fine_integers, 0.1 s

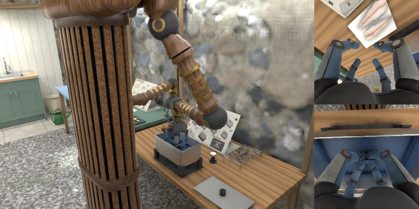R 368 -39 127, -1 1 -100, 79 61 0, 13, tips 0 -17 177, 16 -2 176, -2 16 176, -16 2 176. L 566 195 189, 0 0 -100, 5 -100 0, 66, tips 0 43 178, 43 0 179, 0 -43 179, -42 0 179. Base. Camera -583 -957 862, 62 72 -32, 75 -66 -4
36801,-3853,12717,-13836,-28059,-79,1339,0,-1701,17652,1569,-228,17611,-157,1598,17607,-1619,228,17609,56596,19455,18876,31381,771,39,6642,0,4317,17829,4262,-27,17922,-7,-4285,17894,-4225,-7,17902,0,0,0

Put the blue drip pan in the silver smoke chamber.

36763,-3849,11364,-13854,-28051,-140,0,-300,-202,16752,-240,1264,16406,1322,-108,16501,265,-1209,16400,56590,19474,18874,31383,772,40,6675,0,4324,17828,4251,-27,17926,-7,-4276,17899,-4217,-7,17907,-2,0,0
